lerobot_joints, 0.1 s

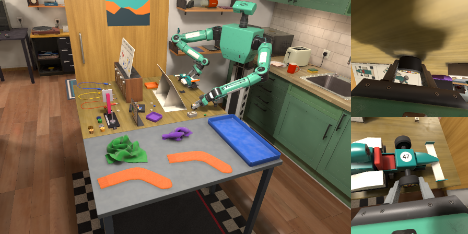R joints 73 47 -123 137 -157 105 118, 391 -284 47, 49 -45 -75, -37 -88 29, 46. L joints 69 29 -95 62 118 -25 -49, 781 107 22, 43 -64 -64, 84 55 1, 51. Torso joints 711. Base. Camera 2180 1170 954, -64 -57 -51, -69 72 6
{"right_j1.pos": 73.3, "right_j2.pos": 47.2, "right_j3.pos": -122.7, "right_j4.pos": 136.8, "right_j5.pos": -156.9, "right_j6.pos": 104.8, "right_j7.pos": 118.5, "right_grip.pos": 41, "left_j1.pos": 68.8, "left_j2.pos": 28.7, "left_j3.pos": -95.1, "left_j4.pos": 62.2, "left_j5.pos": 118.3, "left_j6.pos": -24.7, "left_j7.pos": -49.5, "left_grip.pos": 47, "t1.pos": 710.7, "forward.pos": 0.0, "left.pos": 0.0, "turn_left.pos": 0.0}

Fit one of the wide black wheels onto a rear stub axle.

{"right_j1.pos": 73.8, "right_j2.pos": 47.5, "right_j3.pos": -122.9, "right_j4.pos": 135.6, "right_j5.pos": -158.0, "right_j6.pos": 104.2, "right_j7.pos": 118.0, "right_grip.pos": 32, "left_j1.pos": 68.6, "left_j2.pos": 28.4, "left_j3.pos": -94.9, "left_j4.pos": 61.7, "left_j5.pos": 118.4, "left_j6.pos": -25.0, "left_j7.pos": -49.7, "left_grip.pos": 38, "t1.pos": 710.7, "forward.pos": 0.1, "left.pos": 0.0, "turn_left.pos": 0.0}
